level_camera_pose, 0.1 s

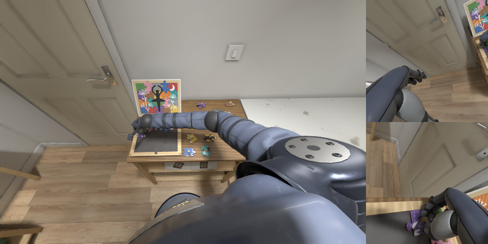R -257 668 406, 0 100 3, -80 -2 60, 7, tips 16 36 125, 24 58 125, 7 58 126, -10 40 65, -22 39 58. L -451 312 42, 0 100 0, 44 0 -90, 96, tips 15 12 123, 21 -106 124, 4 -106 125, -13 -107 122, -28 -104 102. Base. Head -26 54. Camera 698, 0 81 59, 100 0 0
R436667351500600503420498560007t500500500i500500500m500500500r500500500l500500500 L387578261500600500544500410096t500500500i500500500m500500500r500500500l500500500 B500500500 E500500

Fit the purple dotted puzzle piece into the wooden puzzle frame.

R436667352500600503420498560012t500497500i500503500m500503500r500501501
